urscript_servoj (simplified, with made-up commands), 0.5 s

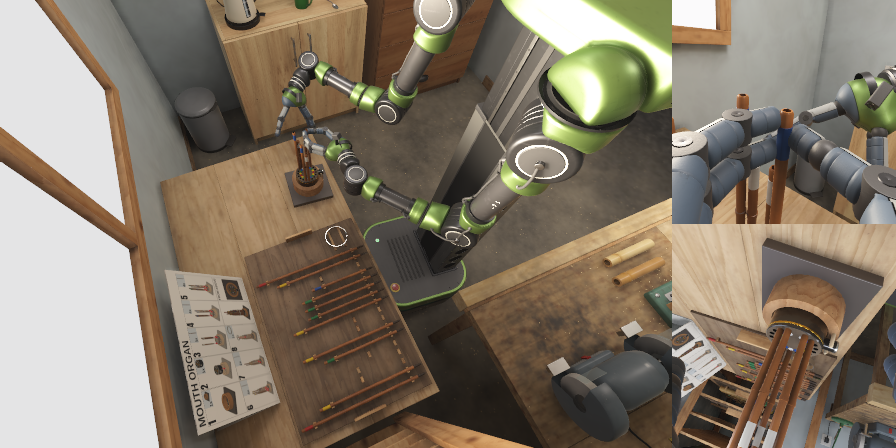R joints 49 6 92 72 -92 133, 464 -378 937, 18 66 -73, -90 -18 -39, 126, tips 0 -75 146, 12 74 147, -12 74 147. L joints -46 -1 93 90 -43 0, 436 -261 1038, 66 -75 3, -75 -66 0, 4, tips 0 11 145, 12 -10 146, -12 -10 146. Torso joints 693. Base. Camera 559 502 1911, -12 -43 -90, -96 28 0
right: servoj([0.8479, 0.1044, 1.5994, 1.2545, -1.6035, 2.3297])
right: rq_move(0)
right: set_thumb([0.000, -0.075, 0.146])
right: set_index([0.012, 0.074, 0.147])
right: set_middle([-0.012, 0.074, 0.147])
left: servoj([-0.7989, -0.0232, 1.6237, 1.5778, -0.7466, -0.0037])
left: rq_move(248)
left: set_thumb([0.000, 0.011, 0.145])
left: set_index([0.012, -0.010, 0.146])
left: set_middle([-0.012, -0.010, 0.146])
set_torso([0.693])
set_base([0.000, 0.000, 0.0000])

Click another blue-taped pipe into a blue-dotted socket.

left: servoj([-0.8023, -0.0216, 1.7335, 1.3460, -0.7668, 0.3048])
left: rq_move(231)
left: set_thumb([0.000, 0.016, 0.146])
left: set_index([0.012, -0.015, 0.147])
left: set_middle([-0.012, -0.015, 0.147])
set_base([0.000, 0.000, 0.0001])
